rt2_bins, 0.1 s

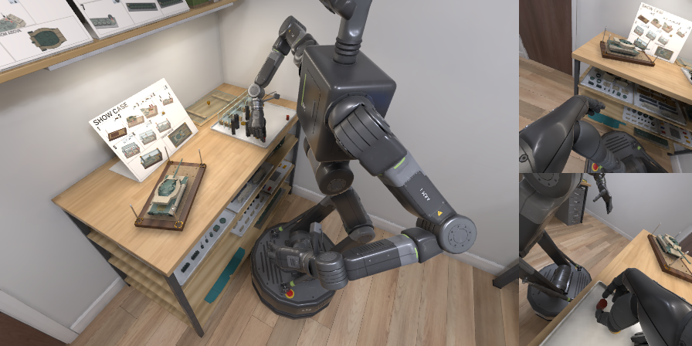R 152 -355 30, -24 10 -97, 36 93 0, 12, tips 15 28 124, 15 66 125, 6 44 75, -10 40 66, -21 39 60. L 153 257 55, -21 -72 -66, -97 9 21, 96, tips 15 12 123, 21 -106 124, 4 -106 125, -13 -107 122, -28 -104 102. Base. Camera 304 679 804, -9 -71 -70, -99 12 1

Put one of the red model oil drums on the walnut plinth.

0 128 128 128 128 128 128 225 128 130 128 128 126 128 128 128 128 128 128 128 128 128 128 128 128 128 128 128 128 0 128 128 128 128 128 128 128 128 128 128 128 128 128 128 128 128 128 128
